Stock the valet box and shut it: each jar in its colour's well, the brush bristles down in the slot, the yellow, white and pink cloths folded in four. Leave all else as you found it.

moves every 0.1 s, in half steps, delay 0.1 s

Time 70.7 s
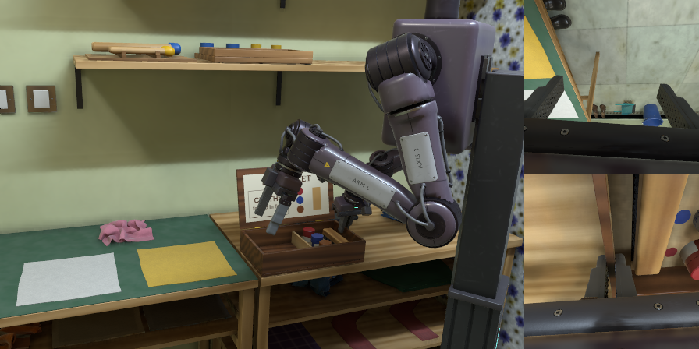C515 R573645634487594532407500463008e662556625 L506597521463592491522500403110e587574475

R555498535
R571498547
R584498557e540440524
R590496562e538430530
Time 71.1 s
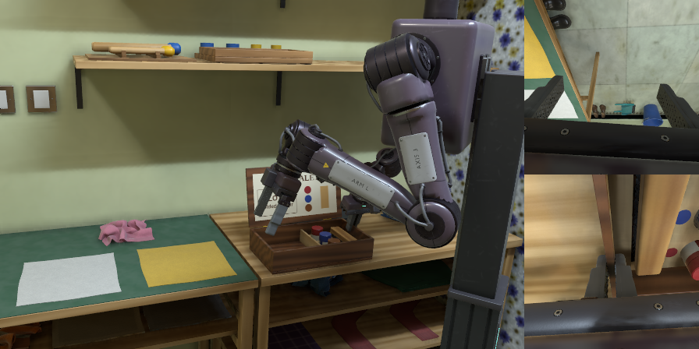C515 R582645639487594532407500462008e668550626 L505597521463592492522500403110e587574475

R590496565e532424530
R587494563e524422530
R588494561e515422531
R587494560e509426528
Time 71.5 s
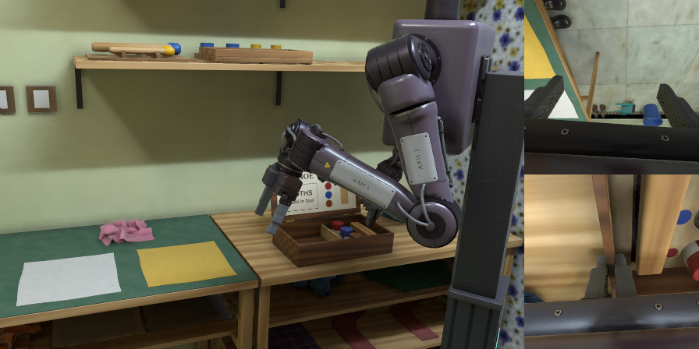C515 R601645653487594532407500462008e676534633 L506597521463592491522500403110e587574475

R587494560e506432522
R582494556e518458495
R574494550e541498451
R566494543e550522426
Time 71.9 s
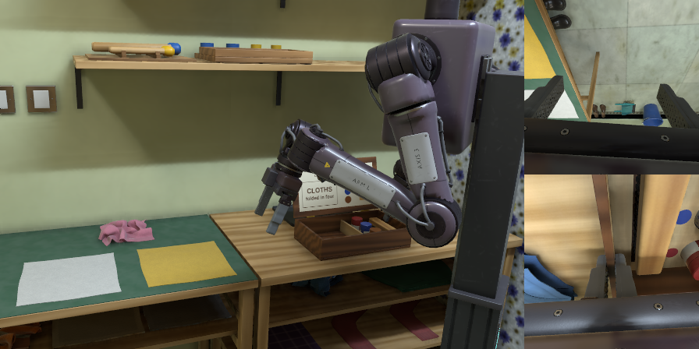C515 R619645665487594532407500462008e678520636 L506597521463592491522500403110e587574475

R552494532e536526435
R535494522e520522456
R517494511e511508477
Re504502493
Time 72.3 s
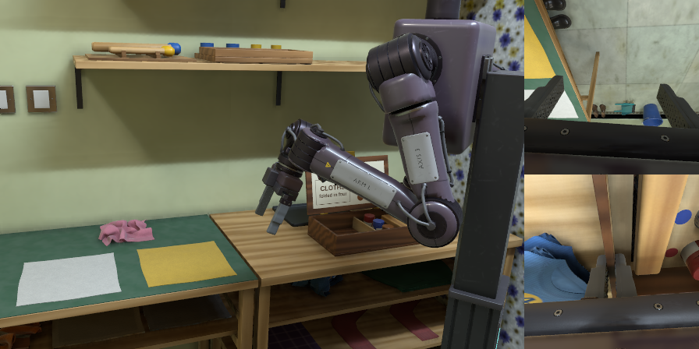C515 R630645673487594532407500462008e686525624 L506597521463592491522500403110e587574475

hold
hold
R500494497500502500512
hold
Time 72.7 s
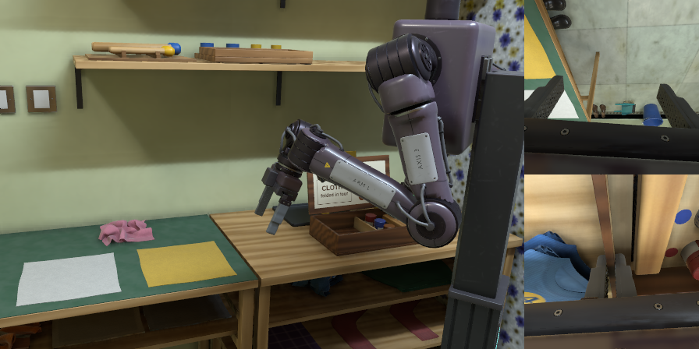C515 R631645674487594532407500462008e687525623 L506597521463592491522500403110e587574475

hold
hold
hold
hold
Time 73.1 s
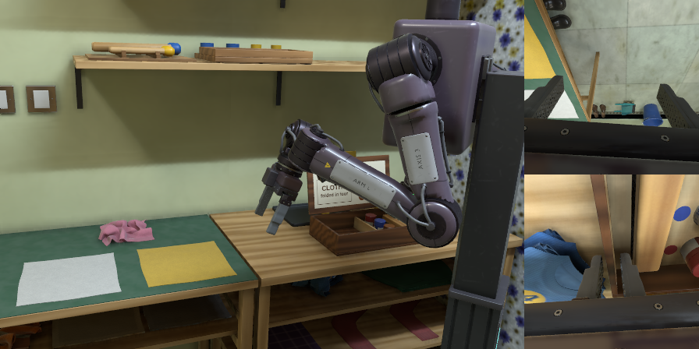C515 R631644674487594532407500463020e687525623 L506597521463592491522500403110e587574475

hold
hold
R500468497e517518453 L496504502497512500460
R497434494500500500540e530524416 L489510506493526502460
R485424483501494499500e523522423 L485514508489538500460
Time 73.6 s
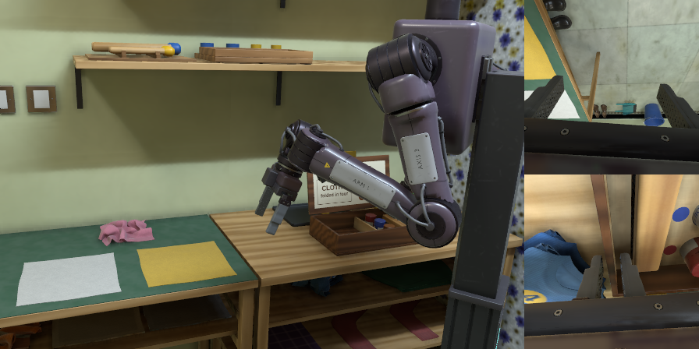C515 R631642674487594532407500463020e688526619 L505597522462592492519499402110e586574475

R467434468503486497500e512520443 L482516510487546499500
R442460454503474497500e503532453 L481518515486548500460
R425484440504462496500e492546456 L481518518487548502467
R413494432504458496500e482558455 L482518516487548502500
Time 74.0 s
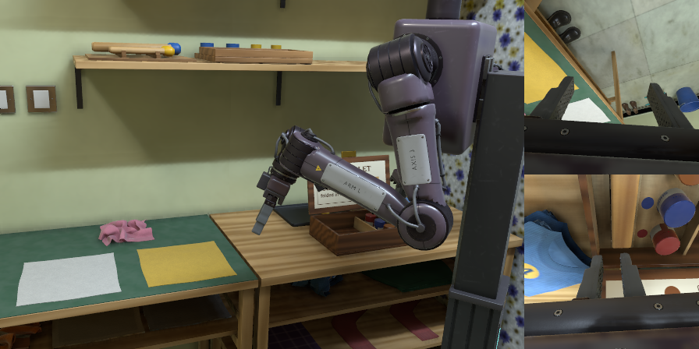C515 R624629667485594532412502453024e691532605 L502601525460591496487489401079e581575474

R409496428504458496500e478558460 L481518515486548500500
R410494426506458497500e480538489 L482518513486548500500e463500481
R412494428504456496500e485520519 L483518515487550502500e461498474
R413496429504456496500e481518537 L483518515487550502500e460496479
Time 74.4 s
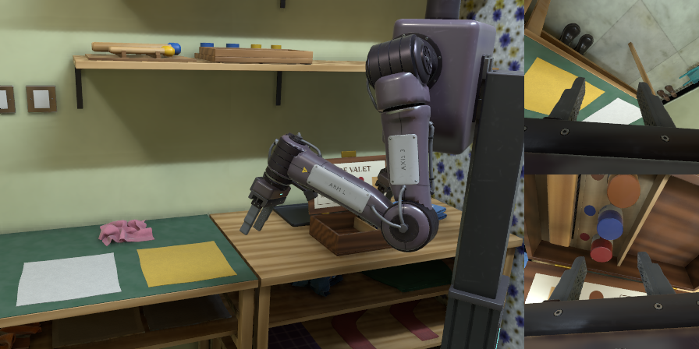C515 R604628653478593529431507428060e687543598 L497605529459591501452479415060e573576470

R413498429504458496500e476520543 L484518517486548500500e460494481
R412496428503458497500e467526546 L484518517486548500500e458492480
R414496427503458497500 L482518516486548500500e460492481
R414496427504458496500 L483518515487548502500e457490484
